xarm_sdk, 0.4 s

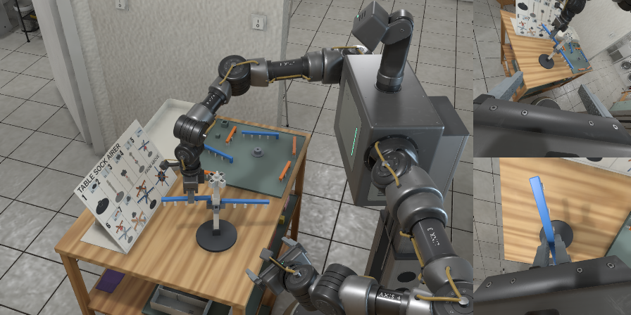R 601 -76 204, 5 1 -100, 8 -100 0, 12. L 370 323 390, 34 -79 -52, -77 -55 33, 110. Base. Camera 449 1087 1368, 0 -76 -65, -100 1 -1
right.set_servo_cartesian([600.6, -75.6, 204.0, -179.9, -2.6, 4.6])
right.set_gripper_position(91)
left.set_servo_cartesian([370.5, 322.7, 389.5, 147.2, -52.1, -27.7])
left.set_gripper_position(850)
base.move(0.0, 0.0, 0.0)

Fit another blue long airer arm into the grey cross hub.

right.set_servo_cartesian([601.5, -75.3, 188.5, -179.9, -2.7, 4.6])
right.set_gripper_position(0)
left.set_servo_cartesian([370.5, 322.9, 389.4, 147.2, -52.1, -27.7])
